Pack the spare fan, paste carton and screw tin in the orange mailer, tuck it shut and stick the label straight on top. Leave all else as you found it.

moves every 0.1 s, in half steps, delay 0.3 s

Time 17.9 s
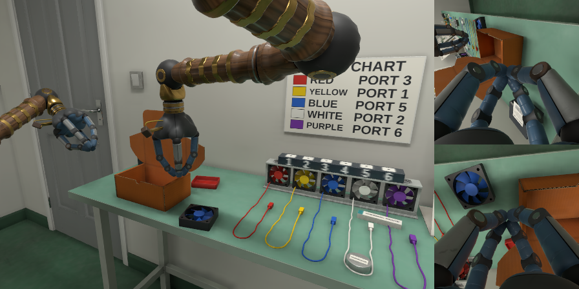C515 R470569444502600503481497598003t500489680i514500680m500512680r487500681e546487373 L383561488572557460430558458002t500512678i513502679m500491678r487501679e315550417

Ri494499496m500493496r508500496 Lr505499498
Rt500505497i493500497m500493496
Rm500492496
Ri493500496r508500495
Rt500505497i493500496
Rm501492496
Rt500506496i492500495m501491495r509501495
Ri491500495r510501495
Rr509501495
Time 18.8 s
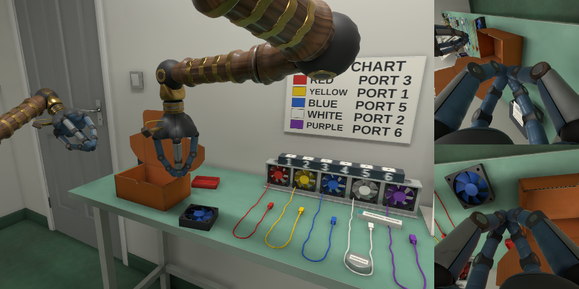C515 R470569444502600503481497598001t500491680i512500681m500511681r488500681e546487373 L383561488572557460430558458002t500512678i513502679m500491678r487501679e315550417

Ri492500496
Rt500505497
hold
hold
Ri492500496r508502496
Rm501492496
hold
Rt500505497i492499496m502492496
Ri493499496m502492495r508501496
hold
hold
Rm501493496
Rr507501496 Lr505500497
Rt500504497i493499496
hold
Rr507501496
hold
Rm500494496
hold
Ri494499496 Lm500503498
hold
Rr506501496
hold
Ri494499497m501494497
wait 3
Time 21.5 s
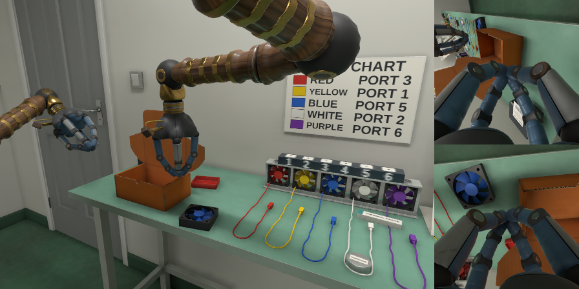C515 R470569444502600503481497598001t500490679i513499679m501510679r488500680e546487373 L383561488572557460430558458002t500512678i513502679m500491678r487501679e315550417

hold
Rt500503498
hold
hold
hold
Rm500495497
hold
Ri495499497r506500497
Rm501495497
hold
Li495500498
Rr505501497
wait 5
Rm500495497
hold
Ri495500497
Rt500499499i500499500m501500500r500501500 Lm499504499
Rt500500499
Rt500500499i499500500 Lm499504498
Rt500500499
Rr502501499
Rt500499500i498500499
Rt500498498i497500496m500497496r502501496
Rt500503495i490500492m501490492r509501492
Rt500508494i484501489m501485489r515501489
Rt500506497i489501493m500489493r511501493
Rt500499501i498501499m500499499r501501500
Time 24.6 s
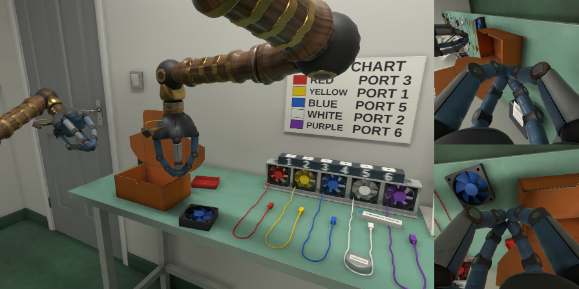C515 R470569444502600503481497598004t500487678i513499679m501511679r488501679e546487373 L383561488572557460430558458001t500512678i513502679m500491678r487501679e315550417

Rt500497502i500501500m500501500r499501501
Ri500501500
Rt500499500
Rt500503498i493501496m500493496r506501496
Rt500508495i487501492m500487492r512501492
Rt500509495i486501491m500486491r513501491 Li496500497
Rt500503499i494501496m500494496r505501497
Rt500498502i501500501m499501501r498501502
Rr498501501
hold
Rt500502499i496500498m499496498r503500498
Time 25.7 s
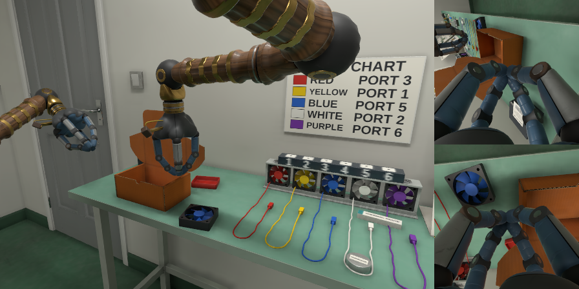C515 R470569444502600503481497598003t500487676i513499677m502511676r488501677e546487373 L383561488572557460430558458001t500512678i513502678m500491678r487501679e315550417

R509502490t500495501i503500500m499503500r497501501
R522508478t500474504i527501504m499528504r472501505
R529512469498500501500t500457503i551501503m499545503r448501503
R531512468t500461500i550501500m500544501r450500500 Lm500503498
R532512470499500503500t500471498i532500498m500535499
R530512471r486499498e519500468
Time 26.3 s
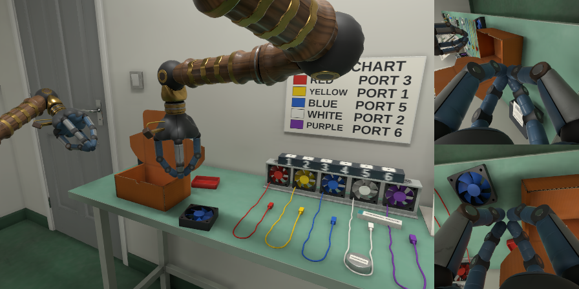C515 R472570442502600503481497598021t500477679i520499678m500518678r480502679e548488370 L383561488572557460430558458001t500512678i513502678m500491678r487501679e315550417

R532512470498500501500i504500499m500509499r496499499
R532512470r500499500
R529512469498500501500i499500500m500500499
R531512468496500501500t500499500i501500500m500501500r499500500
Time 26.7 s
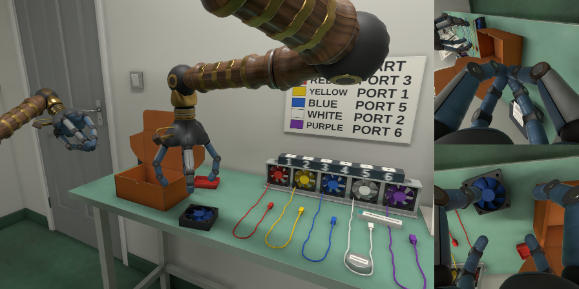C515 R478573436501600502481498598108t500436679i567499679m500564680r433502679e552489362 L383561488572557460430558458001t500512678i513502678m500491678r487501679e315550417

R524508477r499500500 Li495500498
R509502489t500499500
R501500496t500498500i502501500m500502500r498500500
Rr499499500 Lr505500498
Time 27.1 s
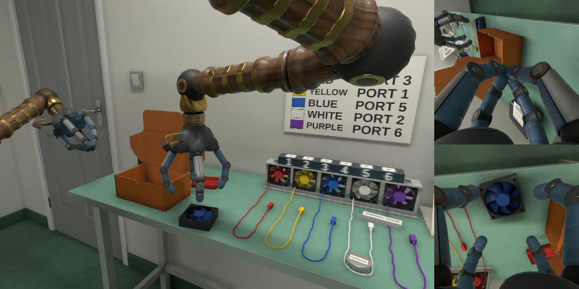C515 R486576429500600500481500598117t500432679i569499679m500568679r431501679e556490354 L383561488572557460430558458001t500512678i513502678m500491678r487501679e315550417

hold
R501498497
hold
hold
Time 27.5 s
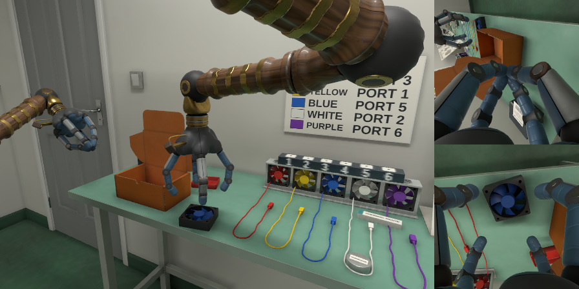C515 R487577428500600500481500598120t500430679i570500679m500570679r430500679e557490353 L383561488572557460430558458002t500512678i513502679m500491678r487501679e315550417

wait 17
Lm499504499
hold
Lm499504498
hold
R499500498 Lr505500497
R499526498
R497560499e488530502
R497574499e484536503
R497570499e487534500
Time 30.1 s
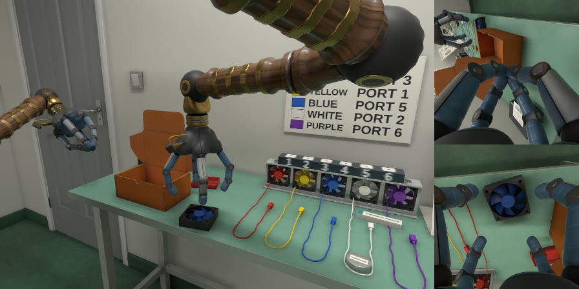C515 R487577428500600500481500598121t500430679i571500679m500570679r430500679e557490353 L383561488572557460430558458001t500512678i513502679m500491678r487502679e315550417

R499554498e489528499
R499536496e493520498
R499518498e496512499
Re498506501
